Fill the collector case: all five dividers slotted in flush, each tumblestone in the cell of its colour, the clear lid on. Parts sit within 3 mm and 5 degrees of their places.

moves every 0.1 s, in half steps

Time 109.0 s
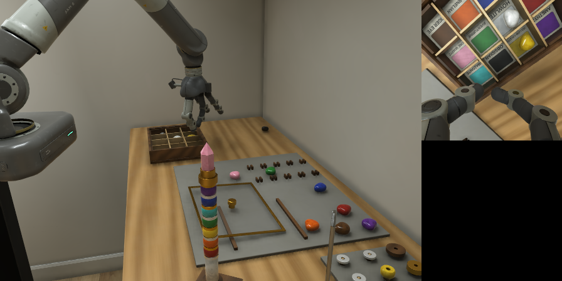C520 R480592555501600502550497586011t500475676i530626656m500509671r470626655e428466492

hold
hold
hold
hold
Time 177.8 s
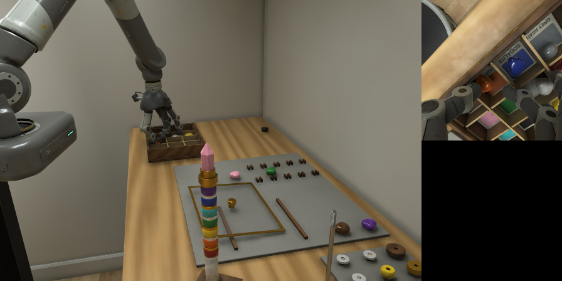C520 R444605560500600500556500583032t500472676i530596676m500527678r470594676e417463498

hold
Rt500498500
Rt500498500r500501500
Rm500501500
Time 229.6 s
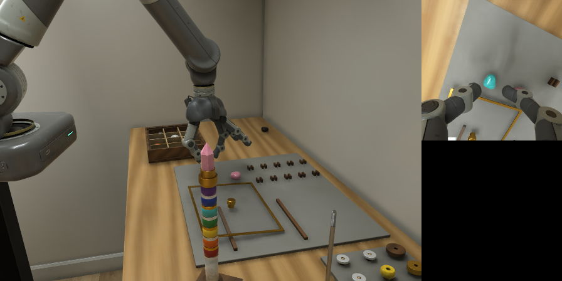C520 R490596493502600501585498552032t500471676i530625657m500526678r470625657e428454465

R511528474500488500500
R505516489
R502504497
R500500500500500500500
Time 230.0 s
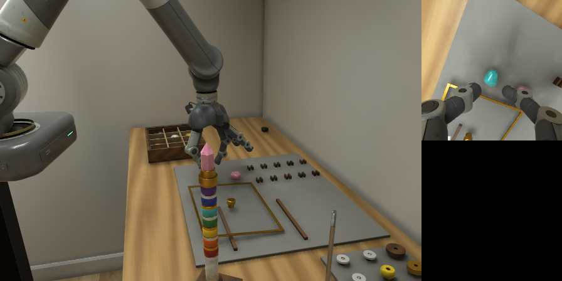C520 R492600489501600501582498557032t500471676i530625657m500526678r470625657e432456464

hold
hold
R501516498t500496500m500504500
R503532495
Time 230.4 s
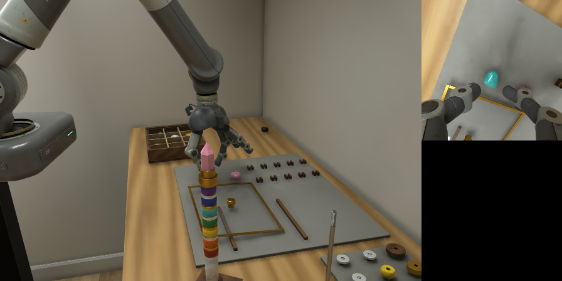C520 R492601489501600501582498557033t500471676i530625656m500527678r470625657e433457464

R502542497
R501542498
R500534500
R500524500
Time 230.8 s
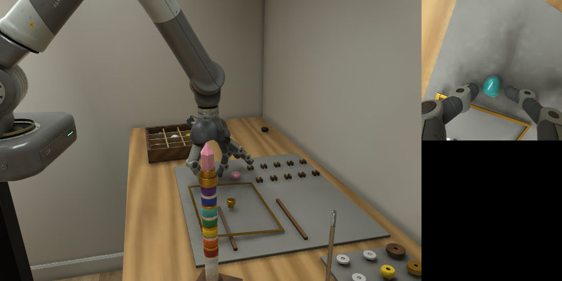C520 R492611489501600501582498557039t500468676i530625656m500530678r470625657e438461465

R500514500
hold
hold
Rt500508500i500501499m500496501r500501499
Rm500492498
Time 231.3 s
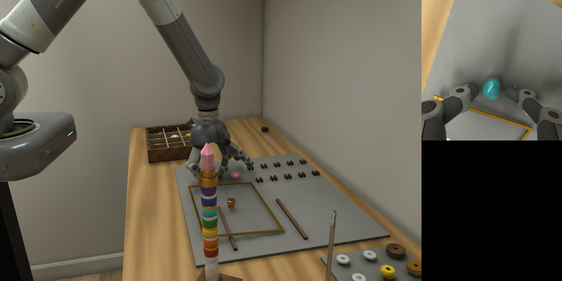C520 R492612489501600501582498557038t500469676i530625656m500530678r470625656e439463466

Rm500492498
Rt500503500m500492498
Rm500492497
Rm500492497
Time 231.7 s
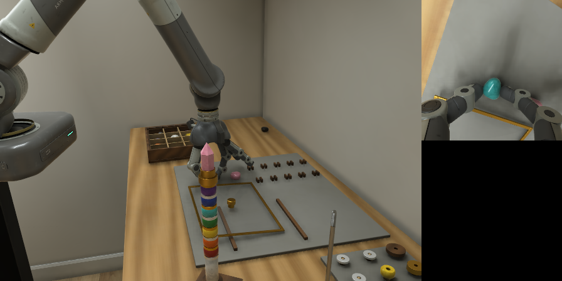C520 R492612489501600501582498557024t500474676i530626656m500521676r470626656e439462466

Rt500502499
Rt500503499
Rt500505498m500494498
Rt500506498
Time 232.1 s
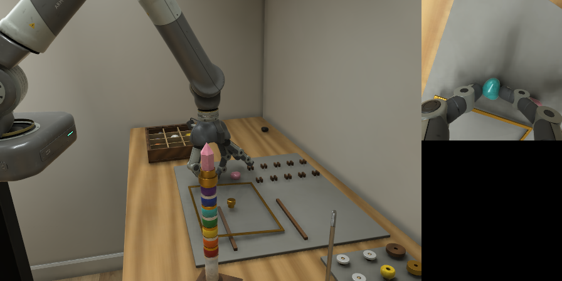C520 R492612489501600501582498557023t500474676i530626656m500520675r470626656e439462466

Rt500508498
hold
R500498500
R500494500
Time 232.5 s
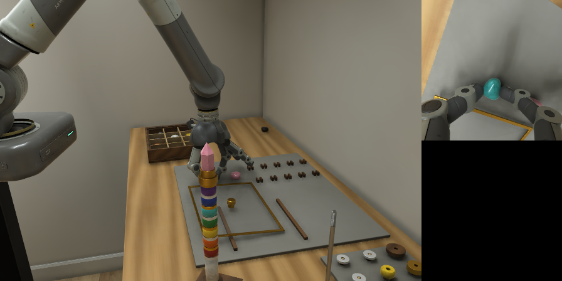C520 R492612489501600501582498557022t500476676i530626656m500521676r470626656e439462466

R500490500
R498484499
R498482499
R500488500
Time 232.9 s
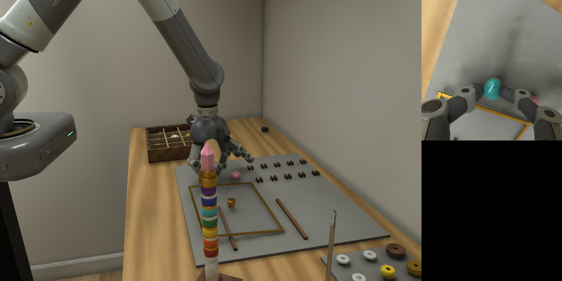C520 R492609489501600501582498557022t500476676i530626656m500521676r470626656e437461465

hold
hold
hold
R500478500
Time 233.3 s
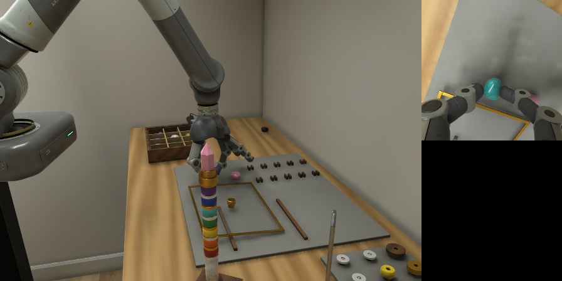C520 R492609489501600501582498557022t500476676i530626656m500521676r470626656e437460465

R499456504
R492442526500494500500
R485444553499490502500
R481460577499486502500
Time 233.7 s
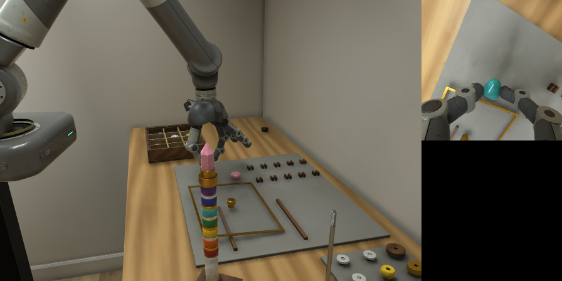C520 R491597495501600501580498560022t500476676i530626656m500521676r470626656e430455465

R476480591500484500500
R475490597500484500500
R475492597500482500500
R472492597500482500500
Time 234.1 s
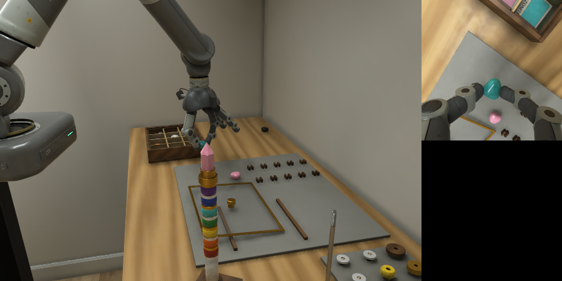C520 R486594513501600501573498569022t500476676i530626656m500521676r470626656e427456473

R475492597500482500500
R476492595500482500500
R476494595500482500500
R475506592503484499500
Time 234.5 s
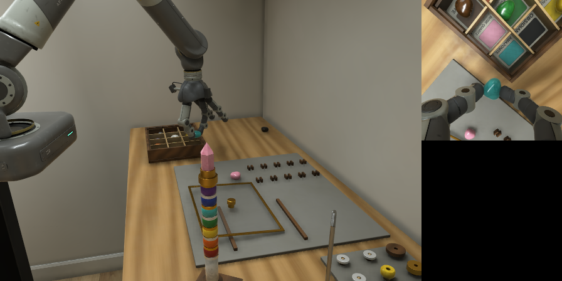C520 R480592538501600501561499579022t500476676i530626656m500521676r470626656e427460483

R478522582503486499500
R488540553500490500500
R495550521
R499546504
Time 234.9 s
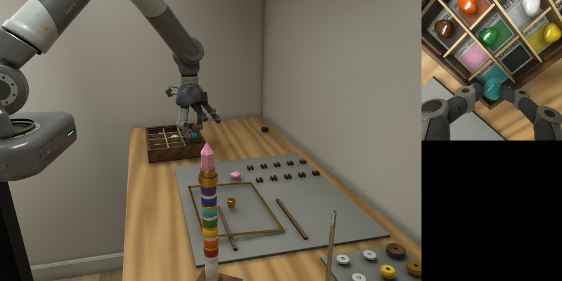C520 R477600550501600500555499584022t500476676i530626656m500521676r470626656e430467491

R500532500
R499514497
R499504497
hold
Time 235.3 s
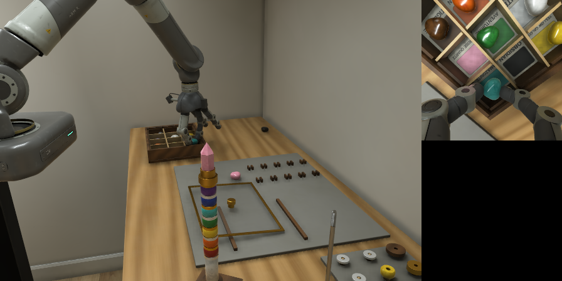C520 R477605550501600501555499584022t500476676i530626656m500521676r470626656e431469492

hold
Rt500499500m500496499
Rt500499500m500499500
Rm500501500
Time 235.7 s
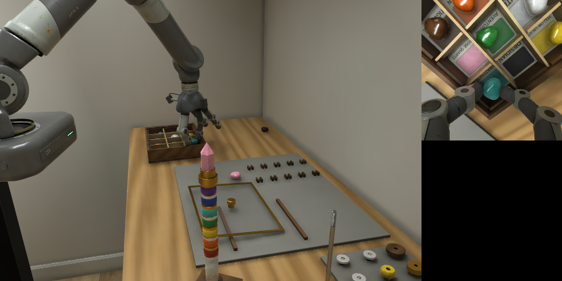C520 R477605550501600501555499584024t500474676i530626656m500522676r470626656e431469492

hold
hold
Rm500499500
Rm500498500
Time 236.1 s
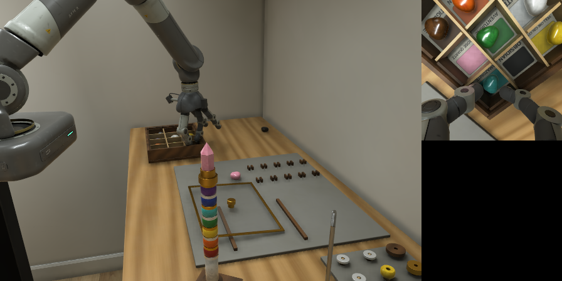C520 R477605550501600501555499584024t500475676i530626656m500522676r470626656e431469492

hold
hold
hold
Rt500498500m500501500
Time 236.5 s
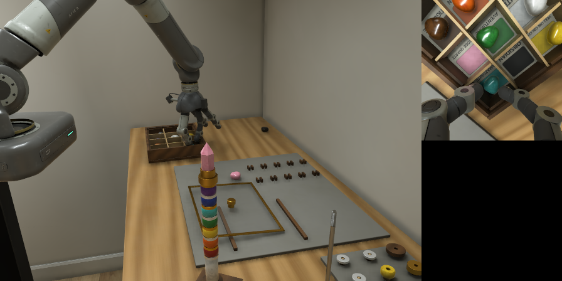C520 R477605550501600501555499584023t500474676i530626656m500520676r470626656e431469492

Ri500499501m500503501r500499501
hold
Rm500502501
Rm500501501
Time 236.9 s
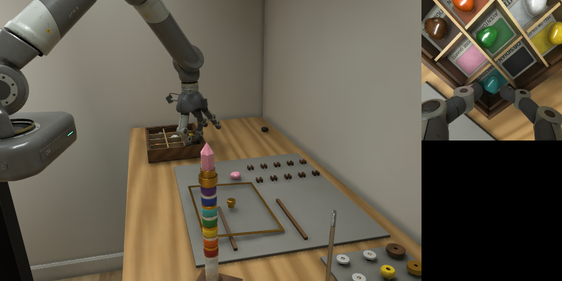C520 R477605550501600501555499584026t500473676i530625656m500523677r470625656e431469492

hold
Rt500499500
hold
hold
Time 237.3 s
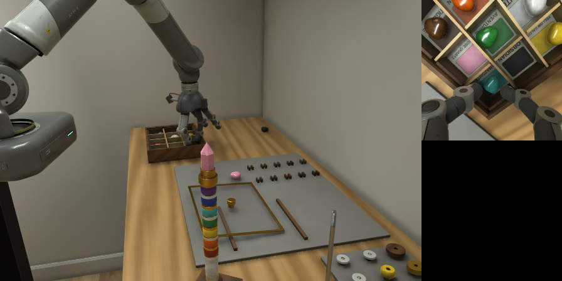C520 R477605550501600501555499584027t500473676i530625656m500524677r470625657e431469492

R502476497500498500500t500499500
R505452489500492500500
R519448465500474500500m500501500
R538460438500456500500
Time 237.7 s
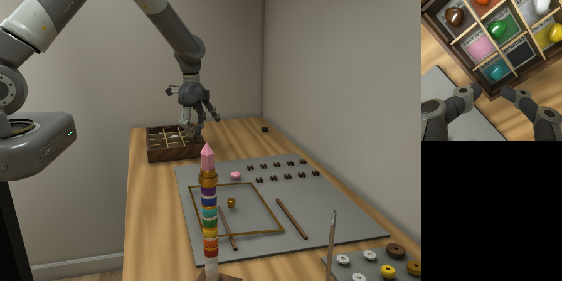C520 R480596545501600501542498591028t500472676i530625656m500524678r470625657e430464487

R547480421500446500500
R549496415500442500500
R551502416499440502500t500501500
R551502416499438502500
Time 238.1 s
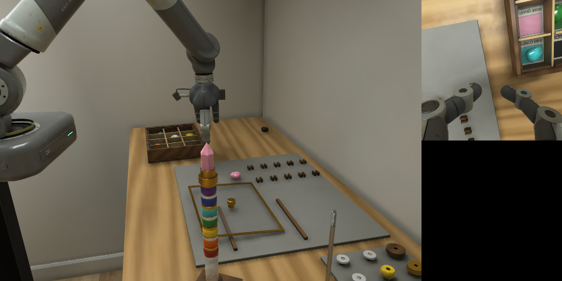C520 R491594526500600501497499600029t500472676i530625656m500524678r470625657e435462473

R551502416500438500500
R548502416500440500500
R549502418500440500500
R549502418500440500500
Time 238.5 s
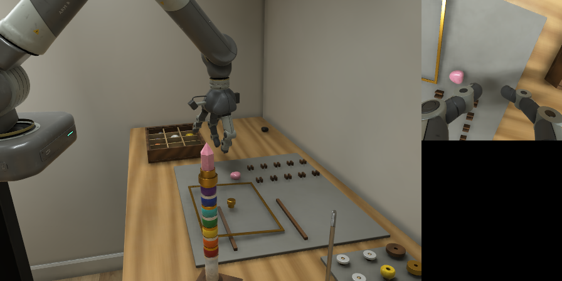C520 R502595507499600502452498587028t500473676i530625656m500524678r470625657e441463460

R548506419500442500500e521512451
R544512426500448500500
R530524450498464499500
R515528474498482499500
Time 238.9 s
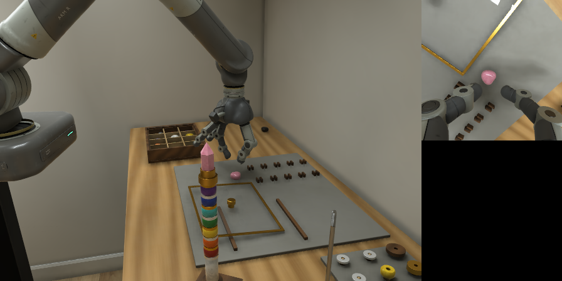C520 R510599493499600501425498567028t500473676i530625656m500524678r470625657e446467450

R505518493500492500500
R501506498500498500500
hold
hold
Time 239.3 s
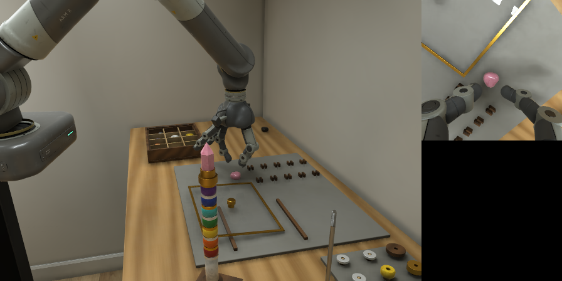C520 R510600493499600501424498565028t500473676i530625656m500524678r470625657e448468449

R497516501t500495500m500505501
R498532499t500492500m500508501
R498542499t500493500
R500544500m500504500
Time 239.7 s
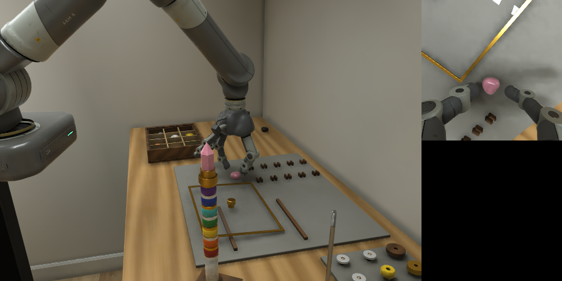C520 R510607493499600501424498565042t500467676i530625656m500531678r470625657e450471450

R500536500
R499524502
R500512500
R498504499
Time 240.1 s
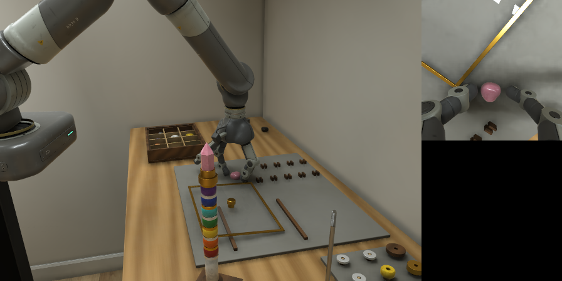C520 R510612493499600501424498565043t500466676i530625656m500532678r470625657e453475451

hold
hold
Rt500508500i500501499m500495501r500501499
Rm500492498
Rm500492498
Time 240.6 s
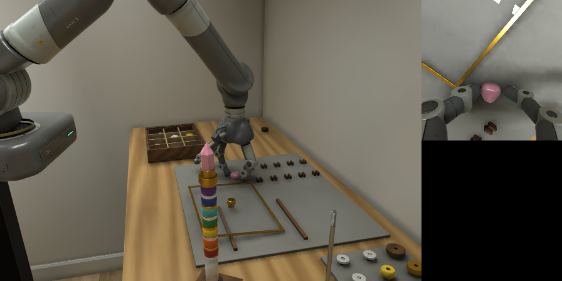C520 R510612493499600501424498565035t500470676i530626656m500528678r470625656e453474451

Rt500503500m500492498
Rm500492498
Rt500502500m500492498
Rt500503499
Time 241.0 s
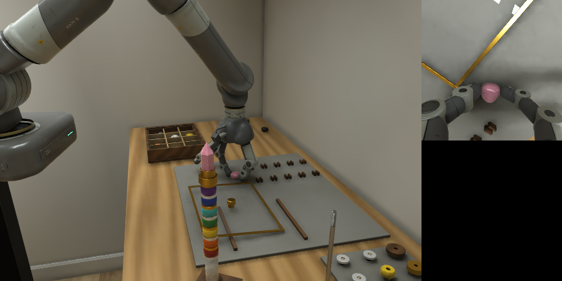C520 R510612493499600501424498565028t500472676i530626656m500522677r470626656e453474451

Rt500505499m500494498
Rt500506498
Rt500507498
Rt500508498
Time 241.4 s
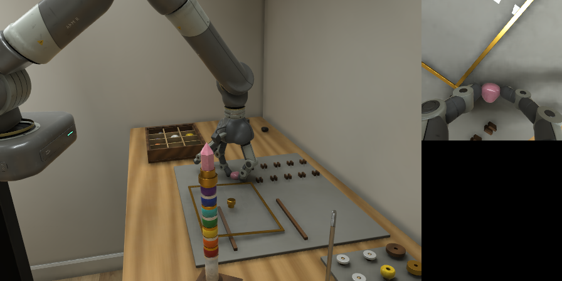C520 R510612493499600501424498565027t500473676i530626656m500523677r470626656e453474451

hold
R500496500
R500478500
R498458503
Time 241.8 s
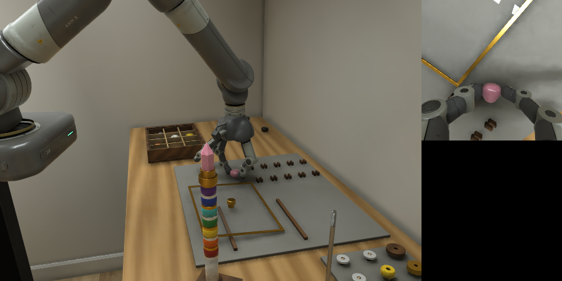C520 R510610493499600501424498565027t500474676i530626656m500524677r470626656e452473451

R482440519
R466436539500498500500
R450450555498496499500
R439472567499494502500
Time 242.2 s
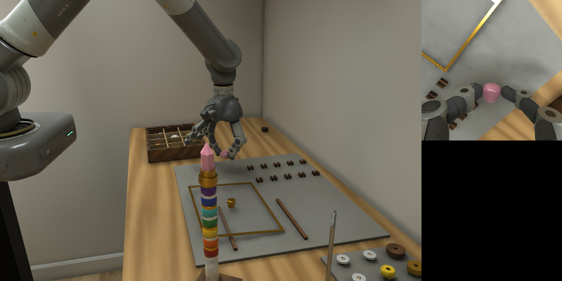C520 R501597503500600501423499564027t500474676i530626656m500524677r470626656e444465453

R436486572499494502500
R435490574500496500500
R432492574500496500500
R433492573500494500500
